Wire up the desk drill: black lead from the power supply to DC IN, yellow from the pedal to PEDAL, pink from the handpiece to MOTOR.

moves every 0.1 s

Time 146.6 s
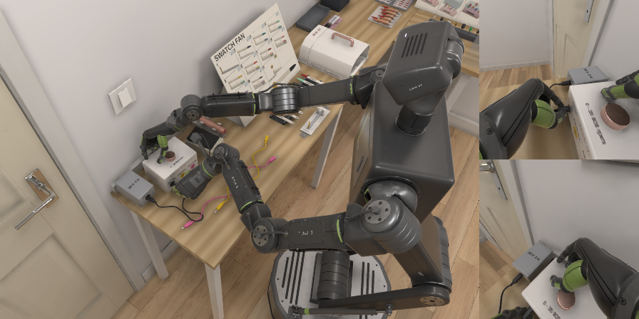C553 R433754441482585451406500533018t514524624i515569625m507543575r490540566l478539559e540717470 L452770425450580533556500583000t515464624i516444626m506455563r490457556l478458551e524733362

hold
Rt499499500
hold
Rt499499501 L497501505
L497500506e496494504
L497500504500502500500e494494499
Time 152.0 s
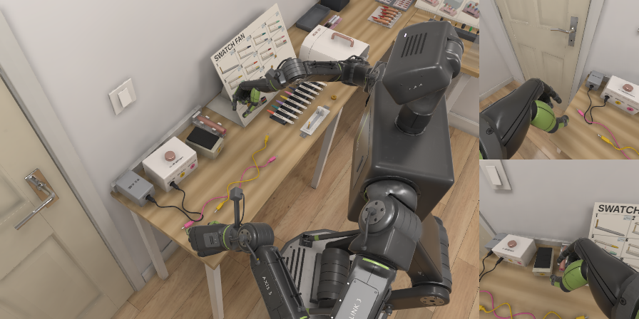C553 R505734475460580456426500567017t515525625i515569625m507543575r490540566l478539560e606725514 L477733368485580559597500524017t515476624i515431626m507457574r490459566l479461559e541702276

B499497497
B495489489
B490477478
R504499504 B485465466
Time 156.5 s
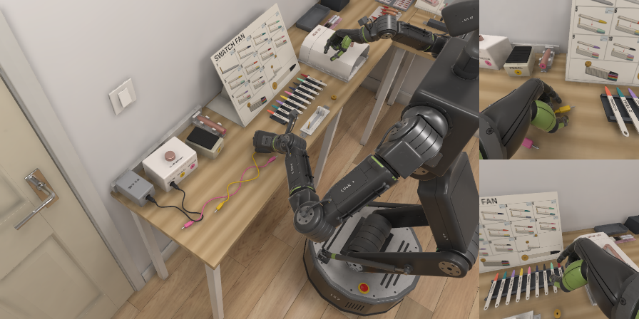C553 R591734549446580475458500591017t515525625i515569625m507543575r490540566l478539560e699725545 L529775480516580558597499475017t515476624i515431626m507457574r490459566l479461559e553728369

L501502500
L500501499
hold
L501501499500501500500t499500500i499499500
hold
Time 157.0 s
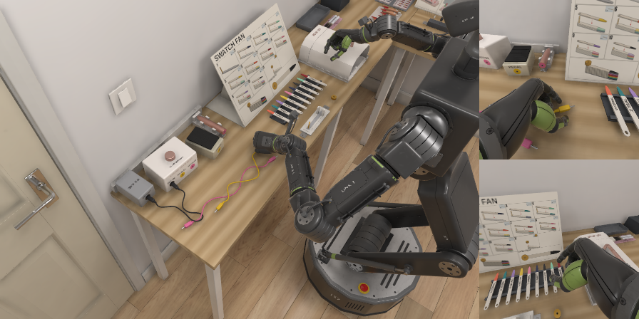C553 R591734549446580475458500591017t515525625i515569625m507543575r490540566l478539560e699725545 L529775480515580558597500474016t516476624i515431626m507457574r490459566l479461559e553729369

L501501499500500500500
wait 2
Lt499495500i500505500
hold
L500501499i500506500
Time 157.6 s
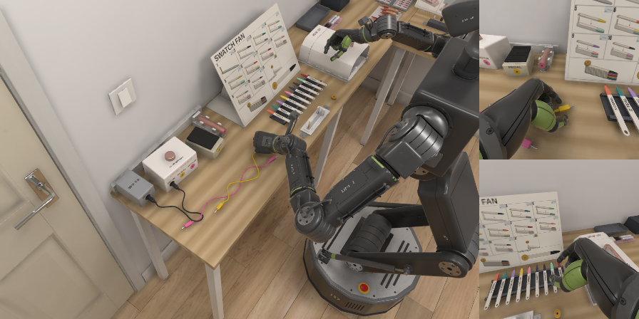C553 R591734549446580475458500591017t515525625i515569625m507543575r490540566l478539560e699725545 L529775480515580558597500474014t515474624i515432626m507457574r490459566l479461559e553729369

Lt499495500i500506500
Li500507500
Lt500496500i501507500
Lt500495500i501508500
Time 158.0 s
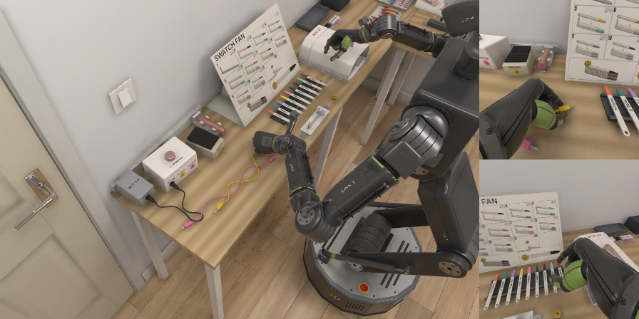C553 R591734549446580475458500591017t515525625i515569625m507543575r490540566l478539560e699725545 L529775480515580558597500474005t515469625i515440626m507457574r490459566l479461559e553729369

Lt500495500i501508500
Lt499495500i501508499
Lt499495498i501507497
Lt500489496i502513495m500500497r500500498l500499498
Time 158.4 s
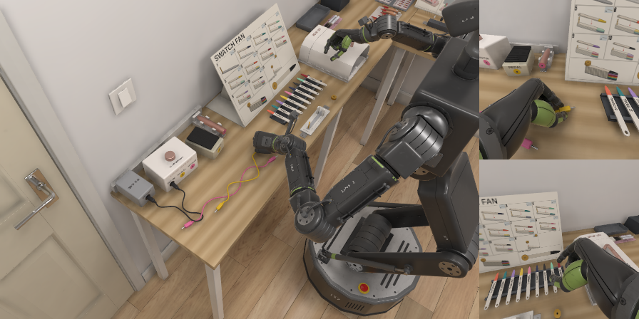C553 R591734549446580475458500591017t515525625i515569625m507543575r490540566l478539560e699725545 L529775480515580558597500474001t516467625i516444627m507457574r490459566l479461559e553729369

Lt501482493i503518492r500500497l501500497
Li503518492m500500497l501500497
Lt500481494i503518493m500500497r500500497l501500497
Lt500482494m500500497r500500497
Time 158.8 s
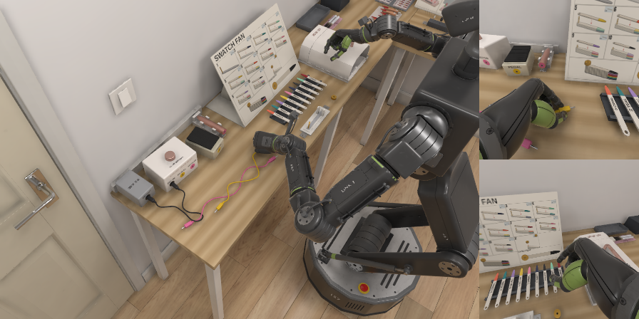C553 R591734549446580475458500591017t515525625i515569625m507543575r490540566l478539560e699725545 L529775480516580558597500474000t516466624i516445626m507457570r490459562l479461555e553729369

Lm500500497l500500498
Lm500500497r500500497l500500498
L500500499
L500497498500499500500m500500497r500499497l500499498
L499493497500497500500
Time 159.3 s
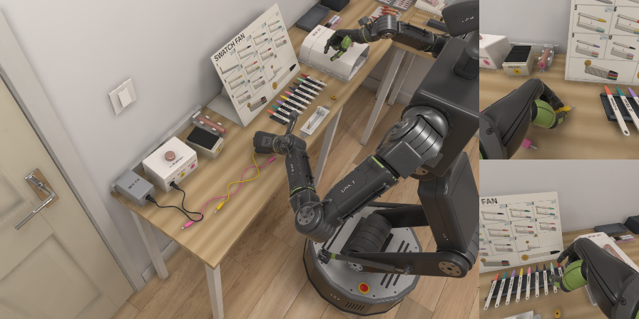C553 R591734549446580475458500591017t515525625i515569625m507543575r490540566l478539560e699725545 L529775480515580558597500475000t515466624i516445626m507457566r490459559l479461553e553729369

L497487496500493500500t501485495i503516494m500500497r500499498
L495483494500490500500t501490497i502511496m500499498r500499498l500499499
L492483492500486500500t501492498i501509497e500501501
L490485490500483500500i501510497r500499499l500499500e501503504
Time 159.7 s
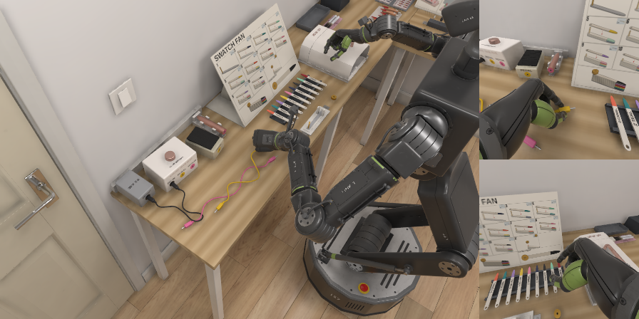C553 R591734549446580475458500591017t515525625i515569625m507543575r490540566l478539560e699725545 L527770478509580560599500486001t515466624i516444626m507456564r490458557l478459551e553729369

L488486489500481501500t502490497l500499500e502506506
L488489488500480501500
L488492488500481500500t501488496i502512495
L488495489500481500500t501487496i502514495
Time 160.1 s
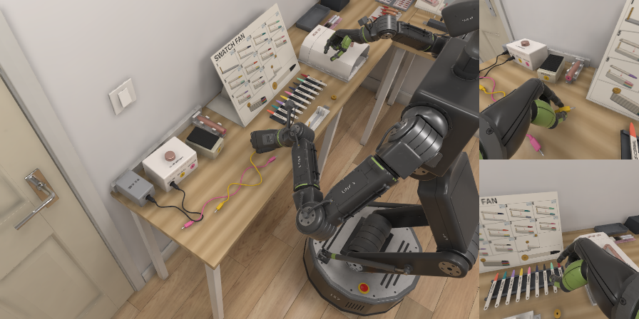C553 R591734549446580475458500591017t515525625i515569625m507543575r490540566l478539560e699725545 L520765473489580559598500517001t516466624i516444626m507456563r490458556l478458551e555732372

L488498489500480500500t501489497i502512496
L488500488500480500500t501490497i502510496
L487501488500481500500t501491498i502510497
L487501489500481501500e502507516
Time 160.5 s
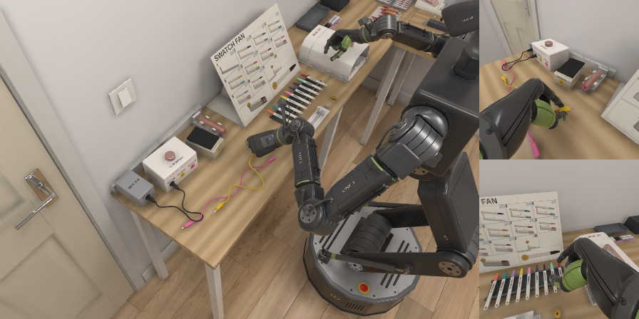C553 R591734549446580475458500591017t515525625i515569625m507543575r490540566l478539560e699725545 L514765468473580554589499545001t515466624i516444626m507455563r490458556l478458551e557737377

L487501489500480501500e501506518
L487500489500480500500e501507519
L487501489500480500500e502507519
L487502490499481500500e502506520
